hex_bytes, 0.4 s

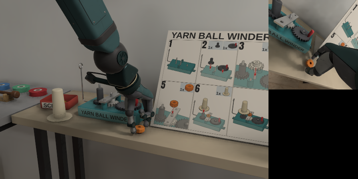R 11 301 699, 0 100 0, 66 0 75, 23, tips 16 21 124, 16 73 125, 6 44 74. Base. Camera 1062, 0 27 96, 100 2 0

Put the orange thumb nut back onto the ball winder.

7FF800831800800800C38800800800800800800800800800800800800
